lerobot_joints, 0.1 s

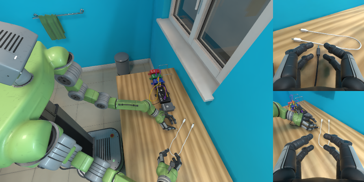R joints 34 -13 73 54 101 -124 65, 561 -269 173, 52 66 -54, 79 -62 0, 27, tips 18 -22 147, 18 21 146, -18 22 147, -18 -22 147. L joints -18 -5 50 50 38 -45 71, 671 -67 37, 70 -52 -50, -60 -80 0, 27, tips 18 21 147, 18 -22 147, -18 -22 147, -18 22 147. Torso joints 601. Base. Camera 381 -361 924, 8 59 -80, 98 -18 -3
{"right_j1.pos": 34.2, "right_j2.pos": -12.5, "right_j3.pos": 72.7, "right_j4.pos": 53.7, "right_j5.pos": 101.3, "right_j6.pos": -123.6, "right_j7.pos": 65.3, "right_grip.pos": 22, "right_thumb_x.pos": 18.4, "right_thumb_y.pos": -21.9, "right_thumb_z.pos": 146.8, "right_index_x.pos": 18.4, "right_index_y.pos": 21.5, "right_index_z.pos": 146.3, "right_middle_x.pos": -18.4, "right_middle_y.pos": 22.0, "right_middle_z.pos": 146.6, "right_ring_x.pos": -18.4, "right_ring_y.pos": -22.1, "right_ring_z.pos": 146.6, "left_j1.pos": -17.9, "left_j2.pos": -5.0, "left_j3.pos": 49.6, "left_j4.pos": 50.1, "left_j5.pos": 37.9, "left_j6.pos": -45.3, "left_j7.pos": 71.3, "left_grip.pos": 21, "left_thumb_x.pos": 18.4, "left_thumb_y.pos": 21.4, "left_thumb_z.pos": 146.5, "left_index_x.pos": 18.4, "left_index_y.pos": -21.6, "left_index_z.pos": 147.0, "left_middle_x.pos": -18.4, "left_middle_y.pos": -22.1, "left_middle_z.pos": 146.8, "left_ring_x.pos": -18.4, "left_ring_y.pos": 21.5, "left_ring_z.pos": 146.5, "t1.pos": 601.4, "forward.pos": 0.0, "left.pos": 0.0, "turn_left.pos": 0.0}

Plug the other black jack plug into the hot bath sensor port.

{"right_j1.pos": 34.2, "right_j2.pos": -12.6, "right_j3.pos": 72.7, "right_j4.pos": 53.7, "right_j5.pos": 101.4, "right_j6.pos": -123.6, "right_j7.pos": 65.2, "right_grip.pos": 22, "right_thumb_x.pos": 18.4, "right_thumb_y.pos": -22.4, "right_thumb_z.pos": 147.0, "right_index_x.pos": 18.4, "right_index_y.pos": 21.4, "right_index_z.pos": 146.4, "right_middle_x.pos": -18.4, "right_middle_y.pos": 22.2, "right_middle_z.pos": 146.6, "right_ring_x.pos": -18.4, "right_ring_y.pos": -22.5, "right_ring_z.pos": 146.9, "left_j1.pos": -18.0, "left_j2.pos": -3.5, "left_j3.pos": 47.7, "left_j4.pos": 48.8, "left_j5.pos": 38.4, "left_j6.pos": -43.7, "left_j7.pos": 69.6, "left_grip.pos": 9, "left_thumb_x.pos": 18.4, "left_thumb_y.pos": 12.1, "left_thumb_z.pos": 143.5, "left_index_x.pos": 18.4, "left_index_y.pos": -7.8, "left_index_z.pos": 142.0, "left_middle_x.pos": -18.4, "left_middle_y.pos": -8.4, "left_middle_z.pos": 141.8, "left_ring_x.pos": -18.4, "left_ring_y.pos": 8.8, "left_ring_z.pos": 142.0, "t1.pos": 601.4, "forward.pos": -0.1, "left.pos": 0.0, "turn_left.pos": 0.0}
